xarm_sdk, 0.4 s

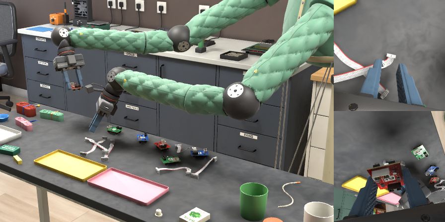R 1002 -143 973, -19 48 -86, -93 -37 0, 39. L 942 19 856, 50 2 -87, -1 -100 -3, 24. Camera 942 1724 1521, -15 -93 -34, -99 16 0
right.set_servo_cartesian([1002.4, -143.1, 973.3, -179.7, 31.1, -67.9])
right.set_gripper_position(301)
left.set_servo_cartesian([942.4, 19.2, 856.3, -178.0, -29.9, -1.6])
left.set_gripper_position(183)

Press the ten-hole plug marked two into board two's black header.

right.set_servo_cartesian([1002.7, -143.0, 973.3, -179.6, 31.1, -67.9])
right.set_gripper_position(225)
left.set_servo_cartesian([957.1, 18.2, 834.9, -177.8, -30.0, -0.5])
